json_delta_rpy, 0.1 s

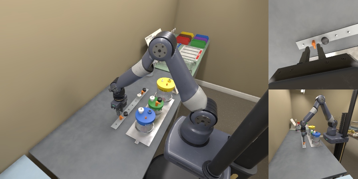R 509 62 932, 1 0 -100, 1 -100 0, 27. Base. Camera 114 561 1636, 39 -67 -63, -86 -52 2

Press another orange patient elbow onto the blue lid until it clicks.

{"arm": {"position": {"x": 0.5, "y": -0.3, "z": -5.1}}}
